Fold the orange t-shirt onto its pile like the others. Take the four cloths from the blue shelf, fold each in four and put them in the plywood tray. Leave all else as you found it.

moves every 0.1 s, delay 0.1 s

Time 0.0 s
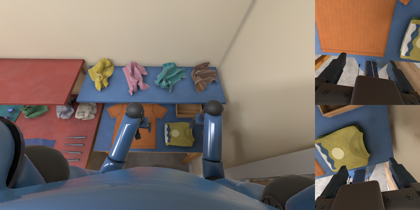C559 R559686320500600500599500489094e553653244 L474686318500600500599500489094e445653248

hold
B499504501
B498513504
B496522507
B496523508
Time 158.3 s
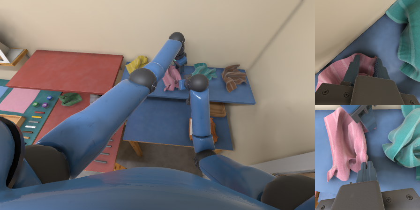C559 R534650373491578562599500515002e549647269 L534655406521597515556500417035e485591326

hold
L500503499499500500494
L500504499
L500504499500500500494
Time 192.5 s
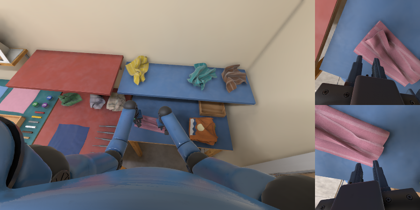C559 R509728336500600499597500525030e540648266 L462727347506600502598494520030e448651268

R498505496500517500500 L499506498500517502500
R498506496500517500500 L498507497499517502500
R498506497500517500504 L498507496499516502505
R499507496500517500500 L498508496500516502500
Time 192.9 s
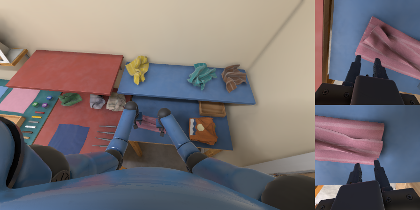C559 R508730334500600499600500502034e540648265 L462729346504600500600496497035e449651269

R499507497501516500500 L498509496500516503500
R500506497501513500500 L499507498500513502500
R500504498500509500500 L499505499500510501500
R500502499500505500500
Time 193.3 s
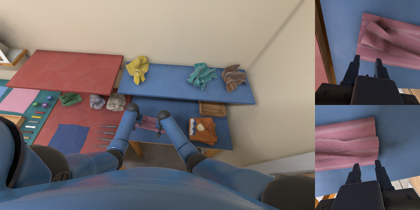C559 R508733333500600500598500480034e540648265 L461733345500600500597499475035e449651270

hold
hold
hold
R500501500 L500501500
R500503500 L500502500
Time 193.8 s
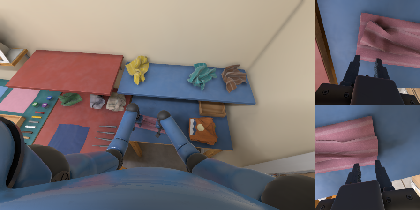C559 R507733333500600500597500477034e540648265 L461733345500600500596500473035e449651270

R500504500 L500503500
R500504500 L500503500
R500503500 L500503500
R500503500 L500502500
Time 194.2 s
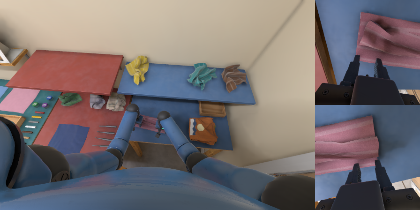C559 R507735333500600500597500477034e539648265 L461735345500600500596500473035e449651270

R500503500 L501501500
R500503499 L501501500
R500503499 L500502500
R500503500
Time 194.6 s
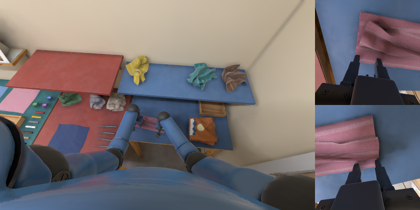C559 R507736333500600500597500477034e539647266 L461736345500600499596500473035e449650271

R500503501 L500501500
R500503500 L500501500
R500502500 L500502500
R500502500 L500502500
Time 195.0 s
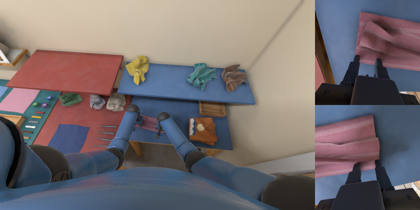C559 R507738333500600500597500477034e539647267 L461736345500600500596500473035e449650271

R500503500 L500502500
R500504499 L500502500
L500502500
L500503500
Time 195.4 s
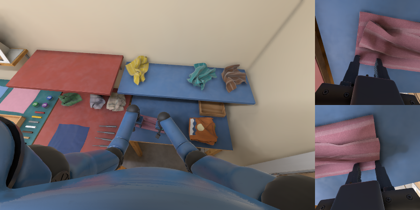C559 R507738333500600500597500477034e538647268 L461737345500600500596500473035e449650272

R499504499500500500497 L500503500500500500496
R499504500 L501503500
R498504500499500500492 L502503500500500500492
R498504499 L503503500
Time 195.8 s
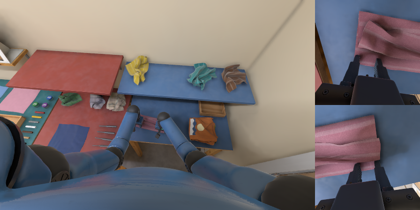C559 R507738334500600501597500477027e538647267 L461738345500600500596500473035e449650272

R498504499500500500495 L502503499500501500490
R498504500 L502503499
R498504499499500500495 L502503498500500500497
R498504499 L502504498
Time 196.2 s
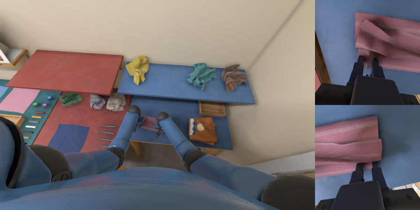C559 R506738334500600501597500477018e538646268 L463738345500600501596500472018e449650272

R498504499500500500495 L502504498499500500495
R498503500 L502504498
R498504500499500500496 L502504498499500500497
R498504500 L502504498
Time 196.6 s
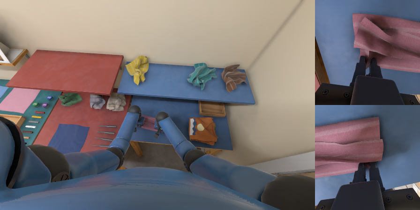C559 R505738334500600500597500477009e537646269 L464738345500600500596500472010e450650272

R498504499499500500497 L502504498499500500497
R497503500 L502504498
R498503500500500500495 L502504498500500500495
R498504500 L503504498
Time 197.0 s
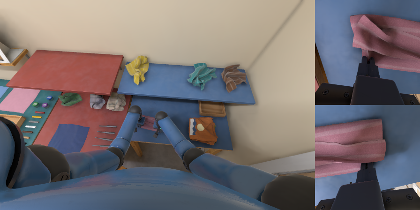C559 R504738334500600500597500477000e536646270 L464738345500600500596500472003e450650272

hold
hold
hold
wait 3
R500500499 L500501498499500500500
